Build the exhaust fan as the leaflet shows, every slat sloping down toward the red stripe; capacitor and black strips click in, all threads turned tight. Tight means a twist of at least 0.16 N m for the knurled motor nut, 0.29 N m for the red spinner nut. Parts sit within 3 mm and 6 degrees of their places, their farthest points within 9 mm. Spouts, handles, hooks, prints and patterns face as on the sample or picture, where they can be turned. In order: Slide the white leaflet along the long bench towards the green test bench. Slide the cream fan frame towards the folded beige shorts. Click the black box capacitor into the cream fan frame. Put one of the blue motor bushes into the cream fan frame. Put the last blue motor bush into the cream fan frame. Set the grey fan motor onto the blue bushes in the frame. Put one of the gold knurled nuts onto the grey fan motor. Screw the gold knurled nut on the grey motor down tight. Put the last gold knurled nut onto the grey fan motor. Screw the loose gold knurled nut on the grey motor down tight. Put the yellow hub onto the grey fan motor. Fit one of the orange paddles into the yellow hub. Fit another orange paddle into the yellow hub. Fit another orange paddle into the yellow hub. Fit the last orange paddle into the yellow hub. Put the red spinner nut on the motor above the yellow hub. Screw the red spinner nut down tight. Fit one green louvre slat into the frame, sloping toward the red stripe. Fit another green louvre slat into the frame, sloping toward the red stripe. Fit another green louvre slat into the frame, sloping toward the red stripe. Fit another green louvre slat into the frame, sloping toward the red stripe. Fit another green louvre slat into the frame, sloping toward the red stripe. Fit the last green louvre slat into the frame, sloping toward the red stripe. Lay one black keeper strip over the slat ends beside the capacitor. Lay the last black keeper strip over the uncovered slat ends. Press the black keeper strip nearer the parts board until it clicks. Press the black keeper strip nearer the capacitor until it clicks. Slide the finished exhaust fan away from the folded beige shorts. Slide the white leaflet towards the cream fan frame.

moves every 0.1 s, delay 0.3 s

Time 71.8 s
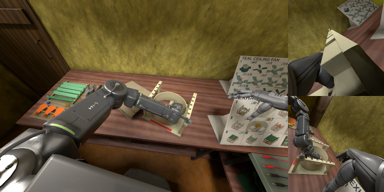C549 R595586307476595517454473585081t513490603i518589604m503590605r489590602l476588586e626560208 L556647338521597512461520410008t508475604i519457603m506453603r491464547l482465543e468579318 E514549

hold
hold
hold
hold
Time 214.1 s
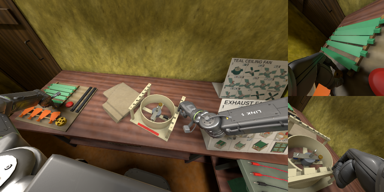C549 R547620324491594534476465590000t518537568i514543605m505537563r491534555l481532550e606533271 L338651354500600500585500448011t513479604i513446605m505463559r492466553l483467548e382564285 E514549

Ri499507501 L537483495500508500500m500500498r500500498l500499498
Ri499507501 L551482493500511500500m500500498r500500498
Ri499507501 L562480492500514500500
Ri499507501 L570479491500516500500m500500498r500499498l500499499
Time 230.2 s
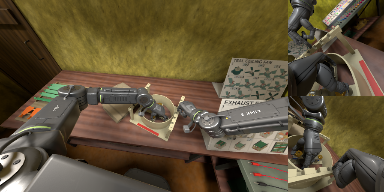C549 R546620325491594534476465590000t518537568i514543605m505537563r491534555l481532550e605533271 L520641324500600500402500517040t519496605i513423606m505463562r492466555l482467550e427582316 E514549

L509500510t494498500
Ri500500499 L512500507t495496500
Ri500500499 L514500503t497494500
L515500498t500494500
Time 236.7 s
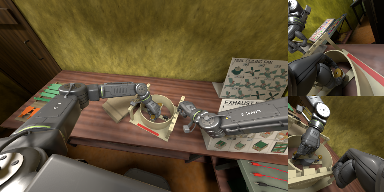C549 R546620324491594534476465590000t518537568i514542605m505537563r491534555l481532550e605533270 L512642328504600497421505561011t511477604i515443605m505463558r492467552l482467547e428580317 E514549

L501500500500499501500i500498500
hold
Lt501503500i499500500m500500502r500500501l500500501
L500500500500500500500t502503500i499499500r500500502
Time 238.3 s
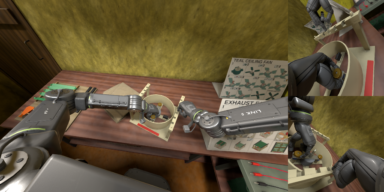C549 R546620324491594534476465590000t518537568i514543605m505537563r491534555l481532550e606533271 L512642327502600501413502452020t512483605i513438605m505463562r492467555l482467550e417583311 E514549

Lt501491498i501511498
L500501500501511501500t502480493i503522493m500500498r500500498l501500498
L500501500500534501500t504470486i505530487m500500497
L500501499500553501500t504473488i505527489r500500497e481462512
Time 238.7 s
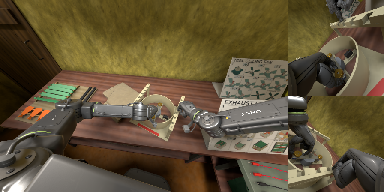C549 R546620325491594534476465590000t518537568i514543605m505537563r491534555l481532550e605533271 L512641328503600504442505419015t512478605i512439605m505463562r492467555l482467550e421594308 E514549

L500500499499563500500t505473489i505527489m500500497l500500498
L500499499499564499500t506470486i506531485r500500498
L500499501499562498500t507472487i506530486m500500497r500500498l500500498
L500499502500559498500t507475490i505528489r500500498l501499498
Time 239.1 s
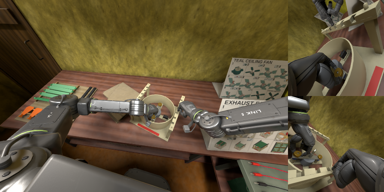C549 R547620325491594534476465590000t518537568i514542605m505537563r491534555l481532550e606533271 L512642328502600503416504446008t511474603i512443604m505463559r492467553l482467548e418589309 E514549

Ri499502500 L500499502500561499500t507478492i504525491m500500497r500500498
L501499500499565499500t504483493i503521493l500500499
L501499498498553499500t501493498i499511497m500499500
L500499497498534498500t501502500i495501499m500500502r500500501l500501501
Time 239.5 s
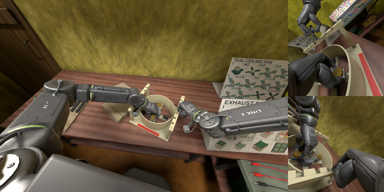C549 R546620324491594534476465590000t518537568i514542605m505537563r491534555l481532550e605533270 L512642328504600500401504512008t512473603i513442605m505463556r492467550l483466545e419575315 E514549

Lt500501500i499500500l500500501
L500500499499505500500t500501500i499499500
Lt500501500i499499500
Lt501503500i500497500
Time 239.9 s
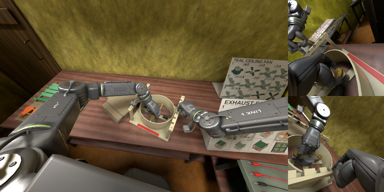C549 R546620324491594534476465590000t518537568i514543605m505537563r491534555l481532550e605533270 L512641328505600497421505561011t511476604i513441605m505463556r492467550l482467545e429578318 E514549

Li500497499
Lt501503500i500499500r500500501l500500501
Lt501504500m500500503r500500502
Ri500501500 Li500501500m500500504l500500501
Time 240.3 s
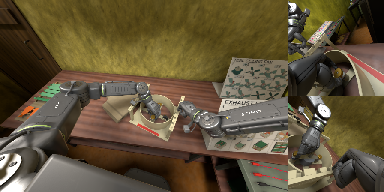C549 R546620324491594534476465590000t518537568i514543605m505537563r491534555l481532550e605533271 L512641328504600497422506563014t511478604i512438605m505463556r492467551l482467545e430578318 E514549

L500499499500491500500i500501500m500500504r500500502l500500501
L500499499501470501500m500500503l500500501
L499499499501451501500t501501501r499499503l500501503e468484494
L500498499500442500500
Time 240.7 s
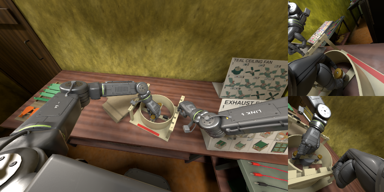C549 R546620324491594534476465590000t518537568i514543605m505537563r491534555l481532550e605533271 L512641328504600497422505562018t512482604i512438605m505463560r492467552l482467546e430578318 E514549

L500497497500442498500m500500501e474488493
L501497496499442498500
L502499497500440498500
L503500499500436498500
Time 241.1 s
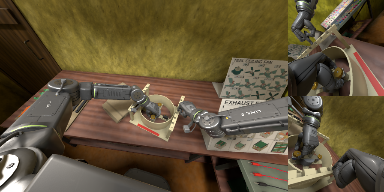C549 R546620324491594534476465590000t518537568i514543605m505537563r491534555l481532550e606533271 L512642329502600500401502517019t512483605i512438605m505464562r491466555l482468549e422575316 E514549

L502500502502431498500
Ri500500499 L501499503502438498500t500494500i500499500
L501499503502458498500i500499500
Lt500494500
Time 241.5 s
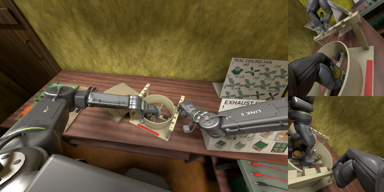C549 R546620324491594534476465590000t518537568i514543605m505537563r491534555l481532550e606533271 L512642327502600501412502453019t513483605i512438605m505464562r491466555l482468550e417580312 E514549

Ri500500499 L500501501501492500500t500495500
Ri500500499 Lt500496499i500504500
Ri500500499 Lt501482494i502518496m500500498r500500498l501499499
Lt504467484i505533487m500500497l501499498
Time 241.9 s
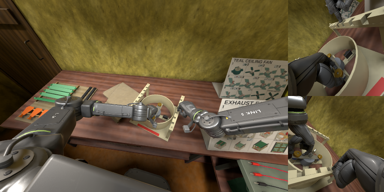C549 R546620325491594534476465590000t518537568i514543605m505537563r491534555l481532550e605533271 L512641328504600504441505419015t513478605i512437605m505464562r491466555l482468550e421592309 E514549

Ri500499499 Lt507457473i508539477r500500497
Ri500499499 L501500501500501500500i507538477m500500497l500500498
Ri500499499 L501499501500510500500t507458473i508540476r500500498l500500498
Ri500499499 L501499501500522500500m500500497r500500498
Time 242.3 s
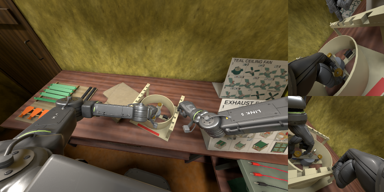C549 R546620325491594534476465590000t518537568i514544606m505537563r491534555l481532550e605533271 L512642328503600504443505418008t513474604i513443605m506464560r491466554l482467548e422592309 E514549

Ri500499499 L501499501500531500500r500500498l500500498e486478505
Ri500498499 L501500501500535500500
L501500501500536500500i509540475m500500497r500500498l500499498
Ri500498499 L501499500500537500500
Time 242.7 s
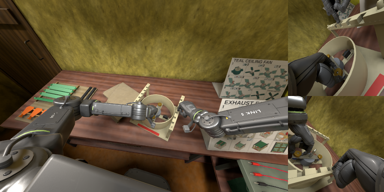C549 R547620325491594534476465590000t518537568i514544606m505537563r491534555l481532550e605533271 L512642328503600504432505426007t513473604i512443604m506464557r491466551l482467546e420591309 E514549

Ri500498499 L501499500500537500500r500499498
L501499500500537499500
L502499500500536499500m500499499l500499499
Ri500499499 L502499501500536499500
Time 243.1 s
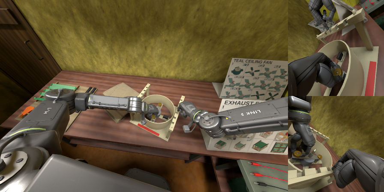C549 R547620325491594534476465590000t518537568i514543605m505537563r491534555l481532550e606533271 L512642328504600502409504459007t512473604i512442604m506464554r492466549l482466544e417583311 E514549

Ri500499499 L502499501500536499500r500499499
Ri500499499 L502499501500536499500
Ri500499499 L502499500500536499500
Ri500499499 L502499499499537499500
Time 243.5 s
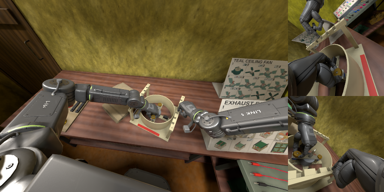C549 R547620324491594534476465590000t518537568i514542605m505537563r491534555l481532550e606533270 L512642328504600501400504493007t511472603i512442604m506463553r492465548l482465543e419574315 E514549

L503499499499537499500
L502498499499536499500t506466482i507535483e525508506
Ri500500499 L502499498499527499500t502486495i502515496
L502499498500516500500t500501500i500499500
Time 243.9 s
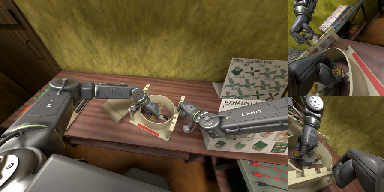C549 R547620324491594534476465590000t518537568i514542605m505537563r491534555l481532550e605533270 L512642328504600499407504537007t512472604i512442604m506463553r492464547l482465543e423574317 E514549

L501499498500507500500i500498500
L501499499500500500500t501500499i500497500
Ri500501500 L500499500500480500500t501500499i500498500
L500499500500459500500t501501499i500496500e473487495
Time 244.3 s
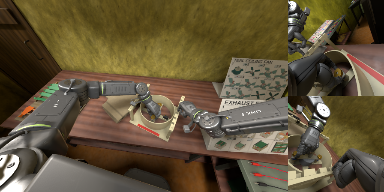C549 R546620324491594534476465590000t518537568i514542605m505537563r491534555l481532550e605533270 L512641328504600497421505562011t511476604i512441604m506463553r492464547l482465543e429576318 E514549

L499498499500455500500i500499500
L499497499500464499500t500502500i500501500
L500497499499475499500t500506501m500501504r500501504l500500502
L501498500499480499500i500501501m500500505r500501503l500502504
